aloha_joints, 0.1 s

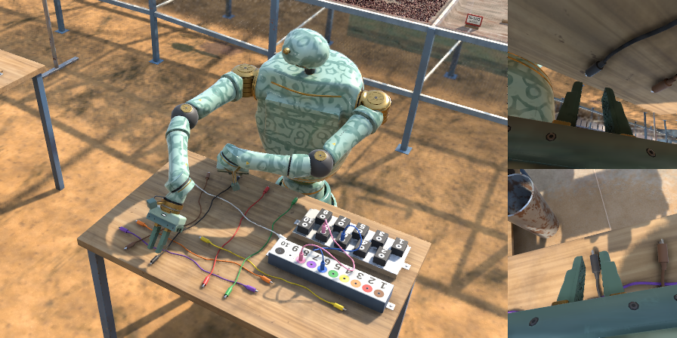R joints 101 25 -106 54 -130 56 41, 782 -270 53, 63 -13 -77, -20 -98 0, 21. L joints 85 -16 -85 64 145 -108 129, 326 -184 49, -62 -15 -77, 24 -97 0, 28. Torso joints 238. Base. Camera 1895 410 1341, -75 -25 -61, -34 94 4
[1.486, -0.286, -1.486, 1.123, 2.526, -1.884, 2.243, 0.25, 1.756, 0.438, -1.845, 0.940, -2.261, 0.982, 0.711, 0.19, 0.238, 0.000, 0.000, 0.000]

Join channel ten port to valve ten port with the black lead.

[1.447, -0.310, -1.505, 1.067, 2.507, -1.903, 2.181, 0.24, 1.711, 0.415, -1.842, 0.901, -2.281, 0.951, 0.750, 0.14, 0.238, 0.000, 0.000, 0.000]
